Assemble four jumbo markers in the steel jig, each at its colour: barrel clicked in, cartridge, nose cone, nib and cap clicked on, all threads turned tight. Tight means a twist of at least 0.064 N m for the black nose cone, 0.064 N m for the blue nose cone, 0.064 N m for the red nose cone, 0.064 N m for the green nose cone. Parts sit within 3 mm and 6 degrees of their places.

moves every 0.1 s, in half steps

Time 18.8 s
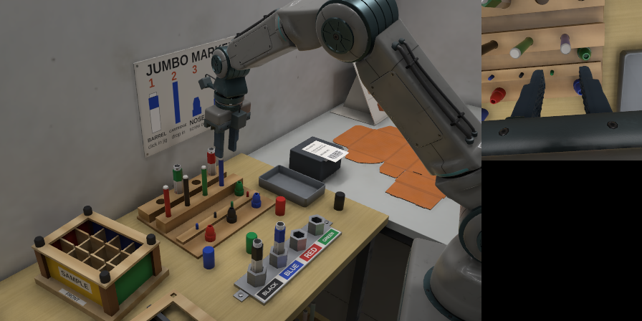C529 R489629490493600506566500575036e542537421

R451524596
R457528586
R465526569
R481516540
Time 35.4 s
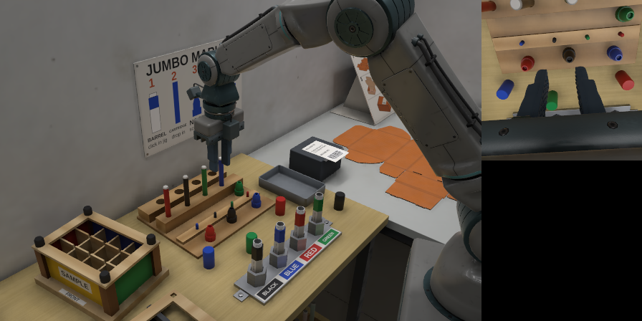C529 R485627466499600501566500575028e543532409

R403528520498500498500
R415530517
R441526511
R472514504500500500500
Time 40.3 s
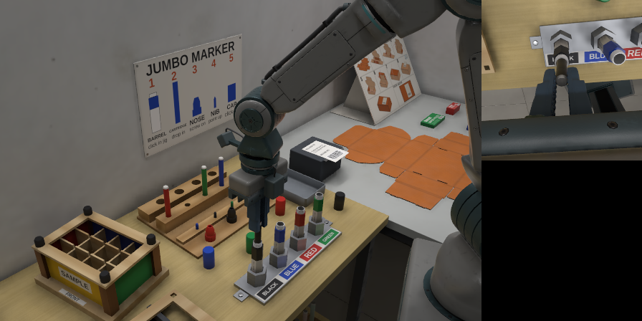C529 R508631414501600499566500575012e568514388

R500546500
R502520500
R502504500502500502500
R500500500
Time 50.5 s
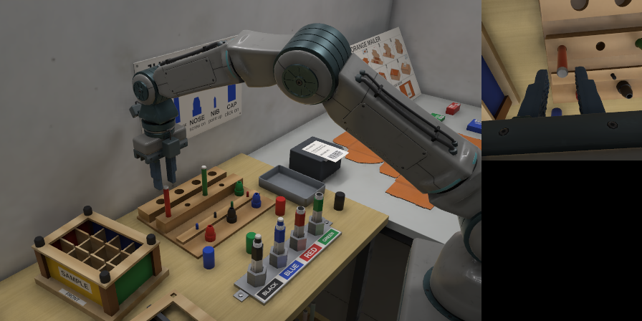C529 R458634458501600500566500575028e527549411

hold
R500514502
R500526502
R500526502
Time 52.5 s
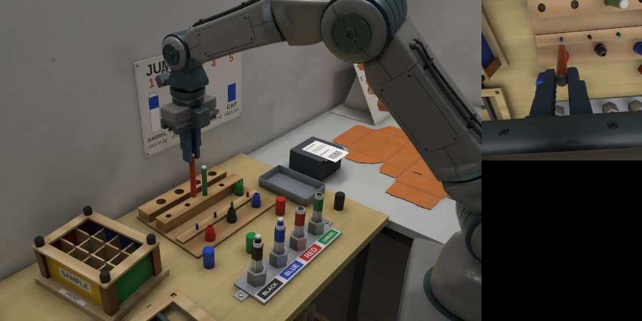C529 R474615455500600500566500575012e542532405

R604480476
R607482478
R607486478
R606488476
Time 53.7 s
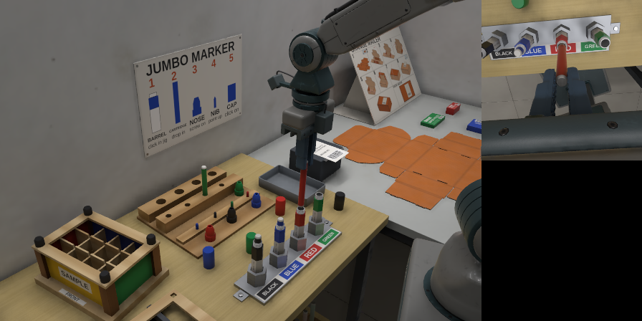C529 R532611441500600500566500575012e592510393

R502500500
hold
R500502500
R498510500
R498524500498500500500
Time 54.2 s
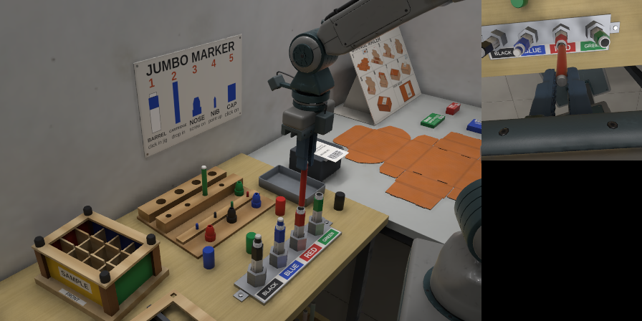C529 R532612441500600500566500575012e591510393

R500546500
R500562500
R500572500
R500574500
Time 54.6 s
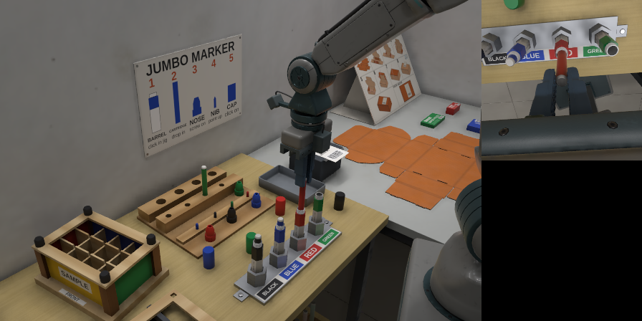C529 R532624441500600499566501575012e584511395

R500574500
R500568500
R500546498
R500520500
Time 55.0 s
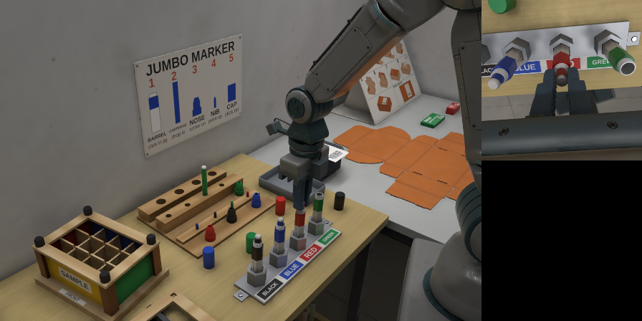C529 R532636441501600499566501575012e573514398

R500504500
hold
hold
R500500500500500500516
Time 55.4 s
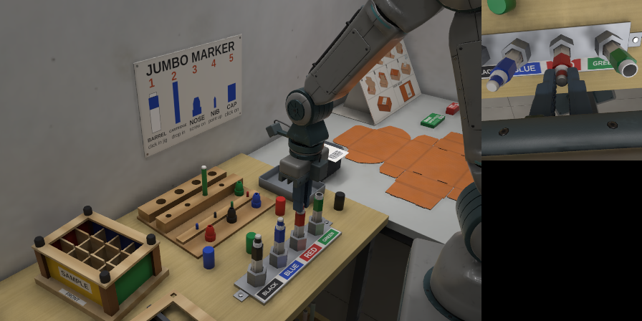C529 R532637441500600499566501575012e573514398

hold
hold
hold
R498482502
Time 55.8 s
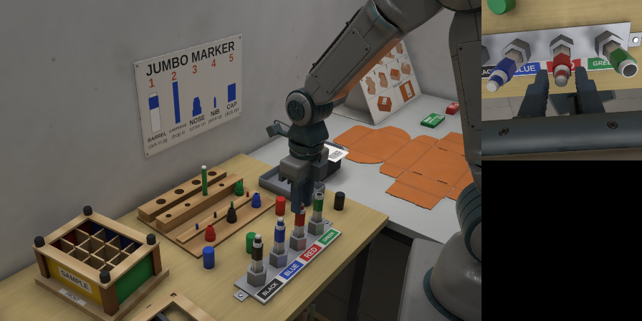C529 R532637441500600499566501575028e573514398

R494448504
R473436518
R441454543
R415482561
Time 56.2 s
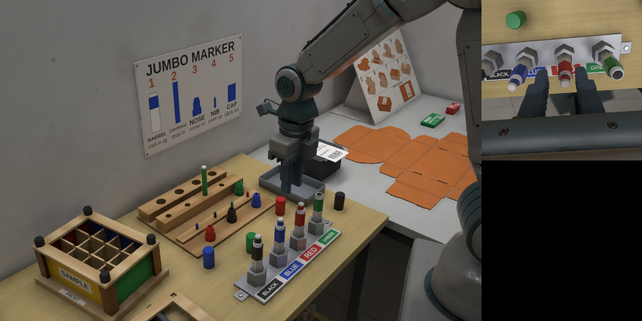C529 R524627447500600499566501575028e575513398

R405498568e410536525
R407502568e410542529
R405506568502500500500
R405510570
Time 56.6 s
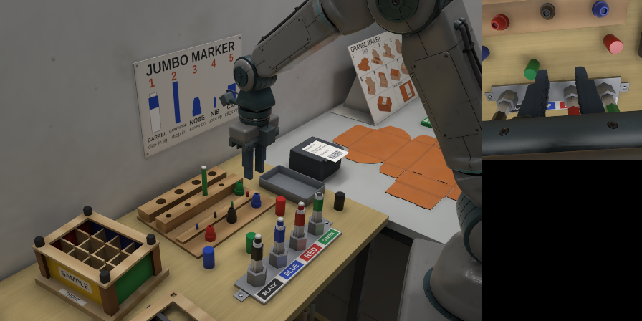C529 R507627459501600499566500575028e557522404

R407512568
R409512565
R409514567
R415520563
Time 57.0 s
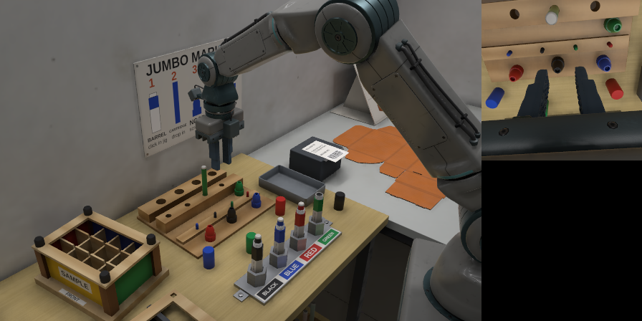C529 R486630474501600499566500575028e542535414

R424524554
R449520538
R475510518
hold
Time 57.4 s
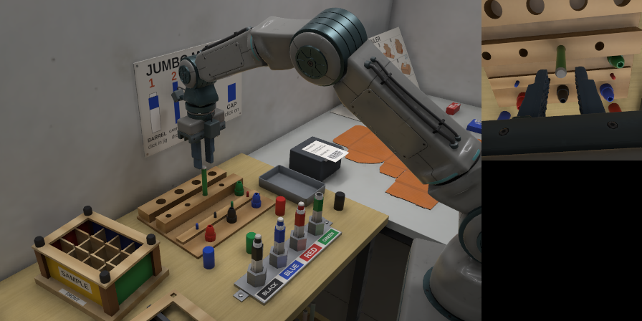C529 R478634481501600499567500575028e534546421

R500498500
hold
R500508500
R500522500500500502500
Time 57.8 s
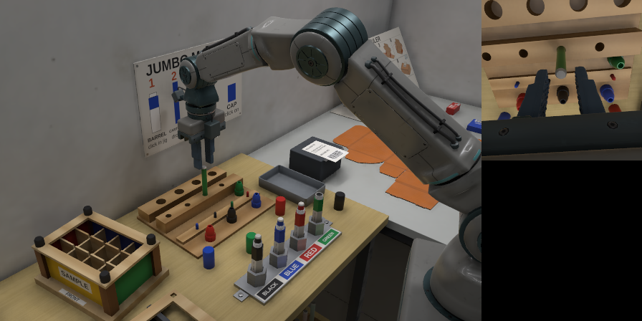C529 R478635481501600500566500575028e534546421

R500526498
R500520500
R500508500
hold
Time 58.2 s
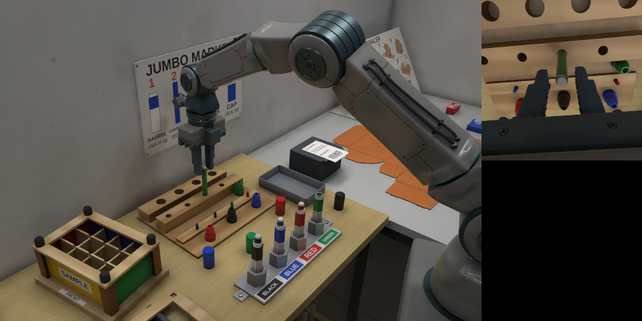C529 R477638481500600500566500575028e533547422

hold
R500500500500500500482
hold
hold
hold
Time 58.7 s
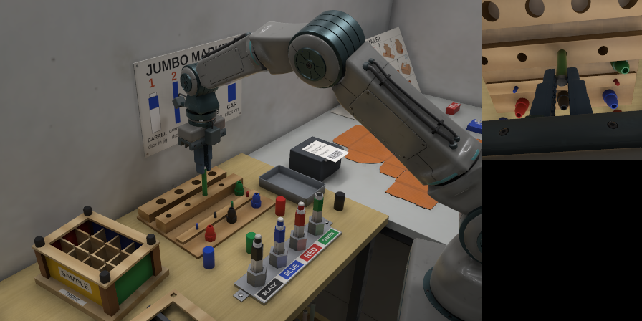C529 R477638481500600500566500575012e533547422

R500478500
R500440500
R508408497
R519396492
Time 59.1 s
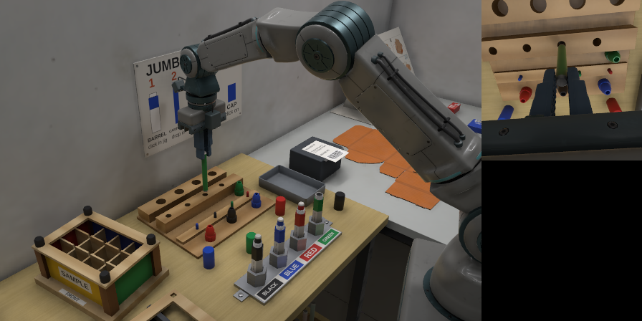C529 R478625481500600500566500575012e536543420

R545412482
R576438470
R601460460e570424448
R609470459
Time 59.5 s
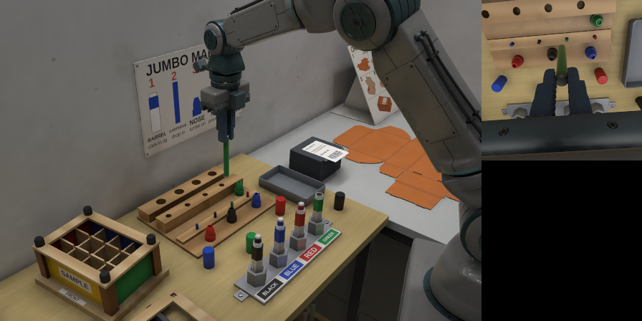C529 R494613474499600500567501575012e548529413

R609478457
R609482457
R611484457
R611486457500500498500
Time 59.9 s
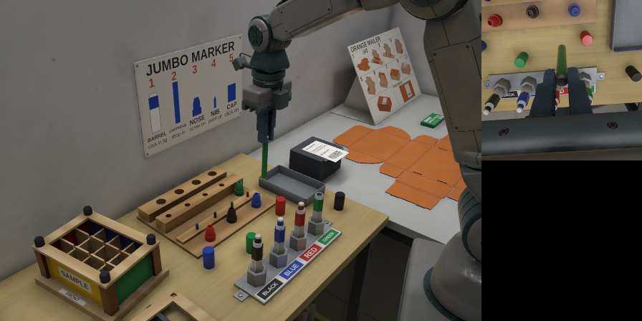C529 R517610465499600500566501575012e566517404

R611492457
R611496457
R603504460
R592514465
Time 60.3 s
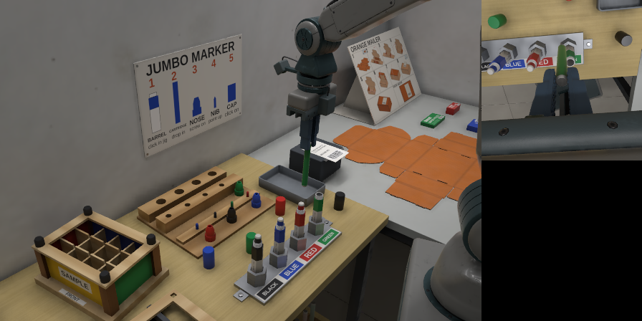C529 R538610456500600500566501575012e586511397

R564518475
R531510488
hold
hold
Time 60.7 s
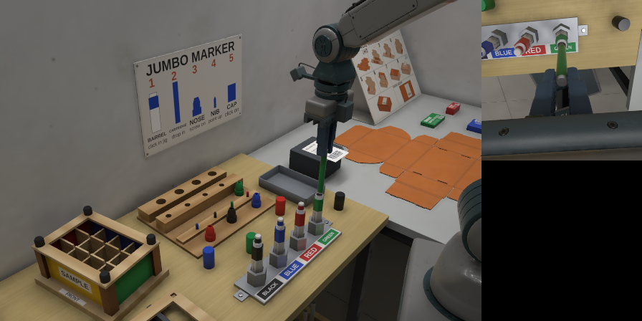C529 R544612454500600500566500575012e593509395

hold
hold
R498502502
R498506502
R498512502
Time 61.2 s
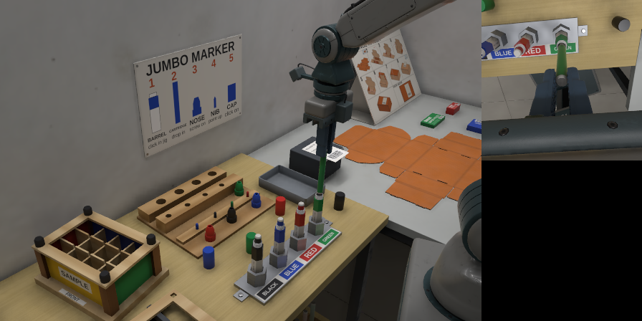C529 R544612454500600499566500575012e592510395

R500520500
R500540500
R500560500
R500572500
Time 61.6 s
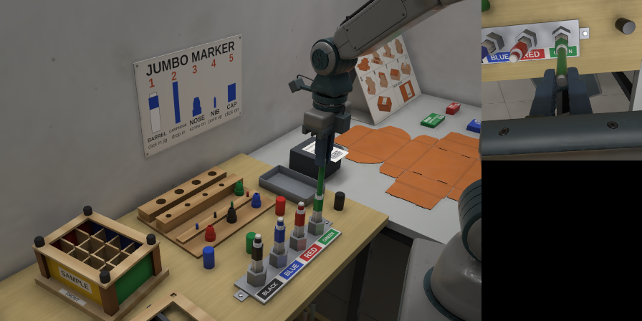C529 R544620454500600499566500575012e587510397

R500574500
R500574500
R500570500
R502546500
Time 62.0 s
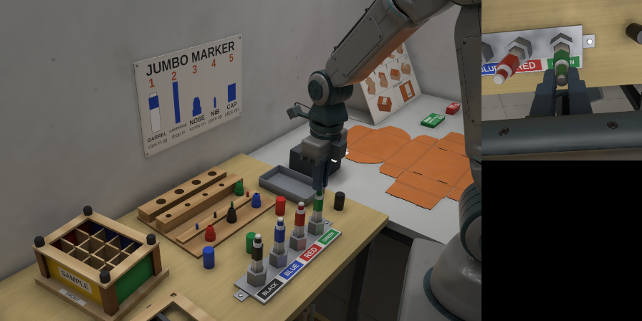C529 R544633454500600499566500575012e576513402

R500520500
hold
hold
R500502500500500500516
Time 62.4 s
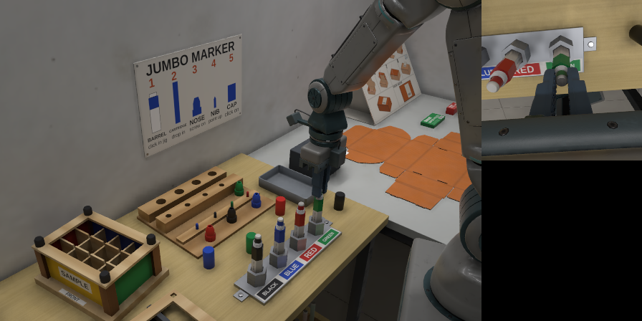C529 R544637454500600500566500575012e574514403

hold
hold
hold
R500492500500500500512
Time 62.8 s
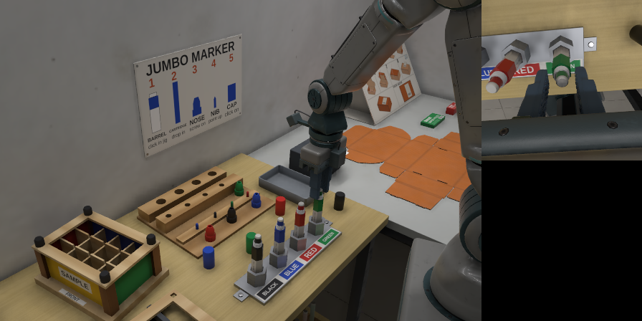C529 R544637454500600500566500575028e574514403

R494464500
R482440503
R447454510
R411490517
